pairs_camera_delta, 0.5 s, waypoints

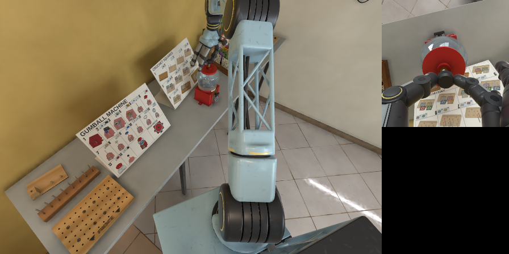R 106 -387 1072, -1 62 79, -78 48 -39, 25, tips 0 -25 175, 30 95 176, 0 23 177, -30 97 176. Base. Camera 919, 0 -60 -80

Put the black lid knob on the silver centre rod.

position x=+4 y=+6 z=+9 rotation rx=-0.2 ry=-0.2 rz=+0.2 grip=-15 thumb thumb_x=+0 thumb_y=+9 thumb_z=-3 index index_x=+0 index_y=+0 index_z=+0 middle middle_x=+0 middle_y=-13 middle_z=-4 ring ring_x=+0 ring_y=+0 ring_z=+0 | base forward=+0 left=+0 turn_left=+0.0
